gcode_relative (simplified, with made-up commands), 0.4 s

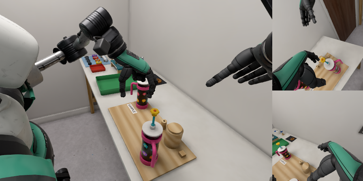R 541 -218 431, 1 58 -82, 100 -2 0, 96, tips 15 -12 123, 21 106 124, 4 106 125, -13 107 122, -28 104 102. L 397 -45 339, 1 1 -100, -87 50 0, 67, tips 15 -6 125, 25 -87 126, 6 -88 126, -10 -41 62, -21 -39 58. Camera 156 -356 593, 52 67 -53, 81 -59 4

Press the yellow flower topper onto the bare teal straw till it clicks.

T2 G91 G1 X-42.8 Y33.3 Z9.8 A0.0 B0.0 C0.0 S69.8
T2 M100 (ring) 0.1 -0.6 2.7
T2 M100 (little) -0.3 0.3 1.1
